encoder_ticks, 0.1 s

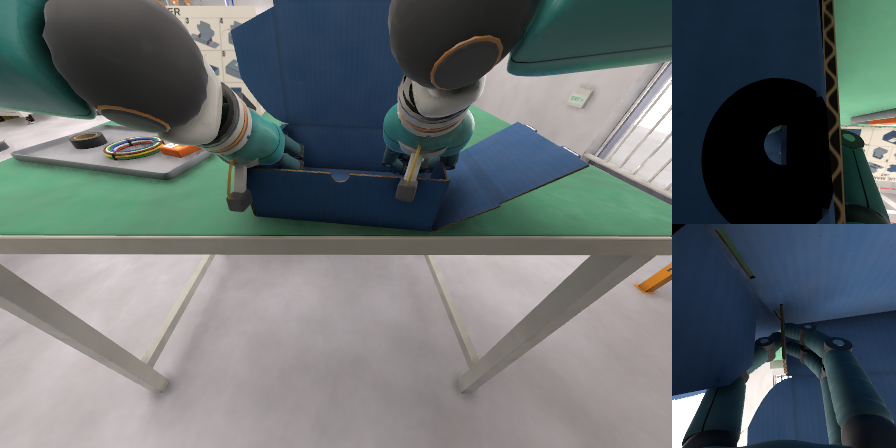R joints 77 42 -77 115 26 -100 19, 516 -123 43, 67 -25 -70, 35 94 1, 0, tips 0 -7 146, 12 6 146, -12 7 146. L joints 72 50 -78 118 14 -74 -1, 537 95 35, 77 -11 -63, 14 99 0, 9, tips 0 16 145, 12 -11 144, -12 -10 145. Torso joints 460. Base. Head 0 40. Camera 190 0 196, 77 0 -64, 0 -100 0
2927,2524,1169,3354,2344,914,2265,0,0,-7,146,12,6,146,-12,7,146,2870,2618,1159,3389,2207,1211,2042,9,0,16,145,12,-11,144,-12,-10,145,460,0,0,2048,2049,2502

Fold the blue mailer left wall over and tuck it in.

2931,2524,1172,3351,2351,916,2259,0,0,13,136,12,-18,130,-12,-5,140,2853,2607,1149,3379,2158,1215,2061,0,0,11,143,12,-13,145,-12,-10,145,458,0,0,2048,2051,2502
